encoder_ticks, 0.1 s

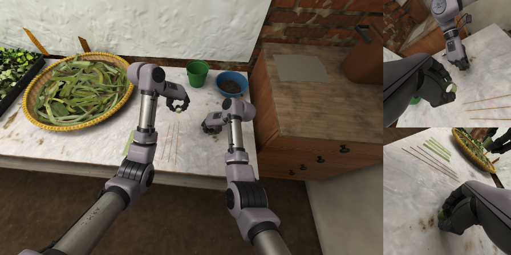R joints 46 -16 52 24 -88 -73, 612 -8 17, 0 0 -100, 9 100 0, 27, tips 15 25 125, 22 67 126, 5 67 125, -11 40 66, -27 38 60. L joints 45 -3 84 32 -107 -48, 616 150 161, 0 0 -100, -42 91 0, 23, tips 15 -27 124, 22 -65 125, 5 -65 125, -12 -41 59, -27 -38 54. Torso joints 335. Base. Head 11 60. Camera 225 13 711, 49 10 -87, 20 -98 0
2572,1861,2637,2323,1047,1222,27,15,25,125,22,67,126,5,67,125,-11,40,66,-27,38,60,2558,2012,3002,2414,826,1507,23,15,-27,124,22,-65,125,5,-65,125,-12,-41,59,-27,-38,54,335,0,0,2048,2178,2733

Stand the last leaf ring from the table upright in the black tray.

2572,1861,2637,2323,1046,1222,10,15,29,124,22,62,125,5,65,124,-11,40,63,-27,38,58,2558,2012,3002,2414,826,1507,9,16,-32,124,22,-62,124,5,-63,124,-11,-41,59,-27,-38,54,335,0,0,2048,2178,2733
